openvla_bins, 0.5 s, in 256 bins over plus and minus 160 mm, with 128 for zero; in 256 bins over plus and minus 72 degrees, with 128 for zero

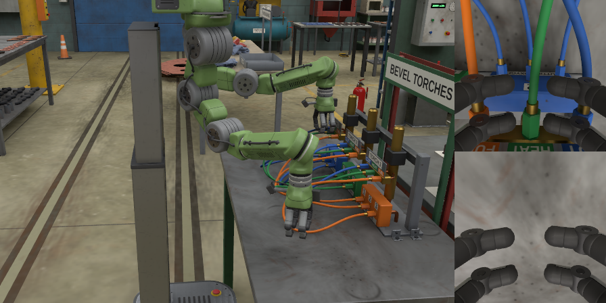R 195 222 1253, 3 94 35, 33 -34 88, 23, tips 18 -19 131, 18 19 131, -18 19 131, -18 -19 131. L 380 -76 1816, 3 93 36, -10 -35 93, 24, tips 18 20 131, 18 -20 131, -18 -20 131, -18 19 131. Base. Camera 738, 1 -93 -36

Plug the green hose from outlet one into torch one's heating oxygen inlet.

127 128 128 128 128 128 46 128 128 128 128 128 128 128 128 128 128 128 128 75 98 162 128 119 124 45 128 128 128 128 129 128 128 130 128 128 127 127 128 128 128
